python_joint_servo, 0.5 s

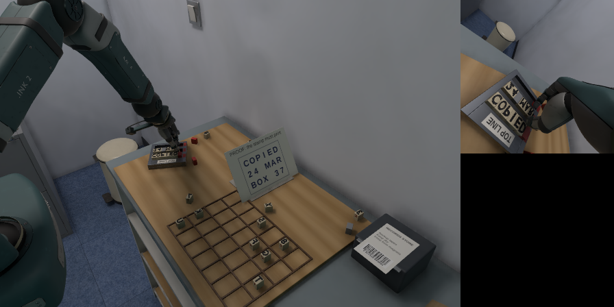R joints -39 54 96 -7 -26, 541 387 52, 20 -18 -96, 51 86 -5, 11, tips 15 29 124, 15 67 126, 6 43 72. Torso joints 717. Base. Camera 207 -482 655, 43 69 -58, 82 -57 -6
arm.servo_j([-0.678, 0.938, 1.675, -0.114, -0.450])
arm.gripper.move(0.011)
arm.move_thumb(0.015, 0.029, 0.124)
arm.move_index(0.015, 0.067, 0.126)
arm.move_middle(0.006, 0.043, 0.072)
torso.move(0.717)
base.move(0.000, 0.000, 0.000)

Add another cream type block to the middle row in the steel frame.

arm.servo_j([-0.671, 0.903, 1.710, -0.123, -0.480])
arm.gripper.move(0.023)
arm.move_thumb(0.016, 0.018, 0.125)
arm.move_index(0.015, 0.069, 0.126)
arm.move_middle(0.006, 0.043, 0.073)
